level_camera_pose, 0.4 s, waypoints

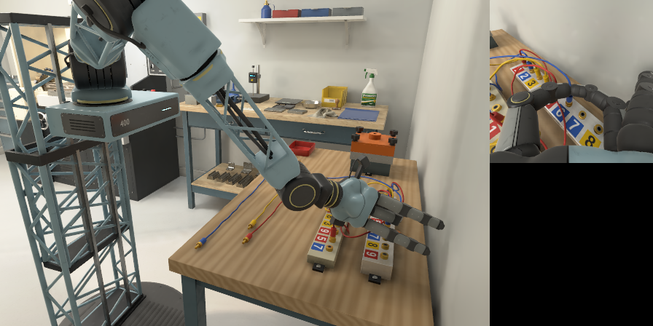R 350 377 694, 89 36 27, 29 0 -96, 0, tips 0 -12 158, 30 119 162, 0 6 160, -30 120 161. Base. Camera 1350, 0 35 94, 100 0 0
R588594423589536527529500404000t500500500i500500500m500500500r500500500 B500500500

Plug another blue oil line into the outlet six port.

R588597423t500518488i500488509m500473479r500487509
